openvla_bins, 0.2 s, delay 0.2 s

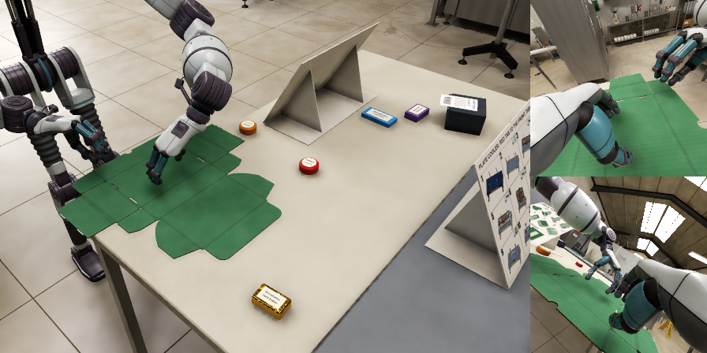R -471 -63 1258, 62 74 25, 68 -35 -65, 35, tips 21 30 153, 30 85 155, 6 86 154. L -274 -30 1254, -27 62 73, 50 -56 66, 82, tips 22 -7 153, 30 -109 155, 6 -109 154. Base. Camera 1618, 0 -77 -63

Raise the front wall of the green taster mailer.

130 130 156 124 138 121 75 128 128 128 128 128 128 128 128 128 115 142 133 130 130 136 175 128 128 128 128 128 128 128 128 128 128 128 128
